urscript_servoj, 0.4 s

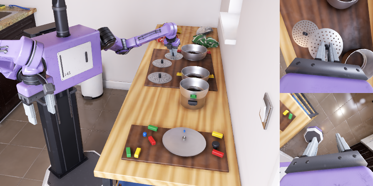R joints 161 51 30 85 85 121 -31, 483 -399 358, 0 0 -100, 8 -100 0, 60. L joints 141 133 69 106 -92 -135 -67, 214 724 128, -6 41 -91, 99 16 0, 15. Torso joints 735. Base. Camera 1181 -736 871, -56 64 -52, 75 66 0
servoj([2.8043, 0.8818, 0.5233, 1.4874, 1.4916, 2.1046, -0.5462]) # right
rq_move(91) # right
servoj([2.4547, 2.3280, 1.2045, 1.8575, -1.6030, -2.3555, -1.1611]) # left
rq_move(215) # left
set_torso([0.735])
set_base([0.000, 0.000, 0.0000])

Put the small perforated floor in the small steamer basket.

servoj([2.8038, 0.8811, 0.5232, 1.4852, 1.4920, 2.1059, -0.5482]) # right
servoj([2.3695, 2.0582, 1.0764, 1.9399, -1.3053, -2.4646, -0.6735]) # left
rq_move(255) # left
set_base([0.000, 0.000, 0.0001])
